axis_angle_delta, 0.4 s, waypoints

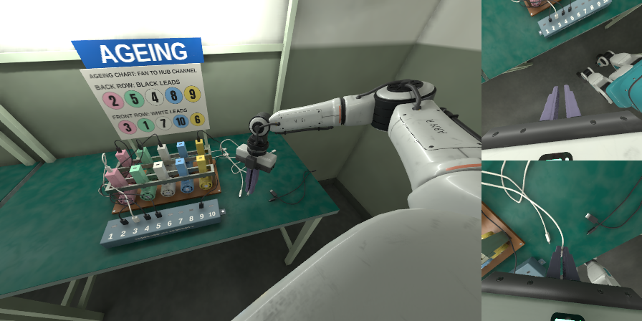R 450 -273 74, -9 17 -98, -89 -46 0, 6. L 329 291 340, 0 0 -100, -56 -83 0, 14. Base. Head -31 42. Camera 141 -43 566, 63 -39 -67, -52 -85 0

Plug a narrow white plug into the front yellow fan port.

right position: 1.4 -0.6 1.7; rotation: -0.23 -0.03 -0.97 40.5; gripper: 0.0
left position: 0.0 0.0 0.0
base: 0.0 0.0 0.0
head: -0.1 0.0
